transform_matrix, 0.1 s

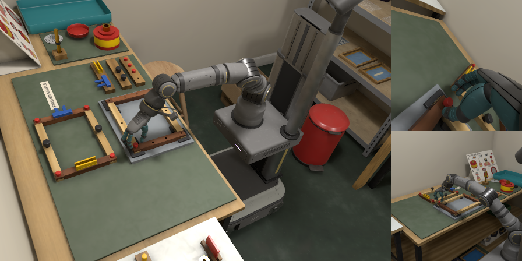R 643 88 72, 2 -1 -100, 99 15 2, 33, tips 13 16 104, 20 62 105, 5 62 105. Base. Camera 983 840 985, -43 -56 -71, -86 50 13
matrix: -0.148 0.989 0.021 0.643 0.989 0.148 -0.006 0.088 -0.009 0.019 -1.000 0.072; gripper: 0.033; thumb: 0.013 0.016 0.104; index: 0.020 0.062 0.105; middle: 0.005 0.062 0.105
base: 0.000 0.000 0.000

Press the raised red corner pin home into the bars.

matrix: -0.148 0.989 0.006 0.652 0.989 0.148 0.004 0.088 0.003 0.007 -1.000 0.081; index: 0.020 0.061 0.105; middle: 0.005 0.063 0.105
